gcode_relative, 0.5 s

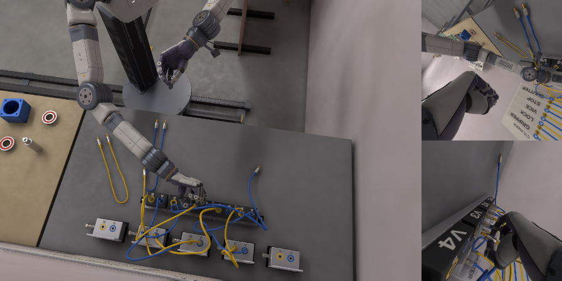R 826 -461 90, 76 -55 -34, 58 82 -2, 2, tips 19 35 106, 20 57 108, 6 46 63, -10 44 55, -22 42 50. L 539 -250 332, 54 -84 4, 72 48 50, 0, tips 14 -46 122, 22 -51 126, 4 -49 125, -13 -51 122, -28 -53 109. Base. Camera 1007 -571 1184, -26 28 -92, 75 67 -1

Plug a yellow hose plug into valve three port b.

T1 G91 G1 X0.6 Y0.0 Z-10.1 A-1.4 B-0.7 C0.0 S0.0
T2 G91 G1 X0.0 Y0.0 Z0.0 A0.0 B0.0 C0.0 S0.5
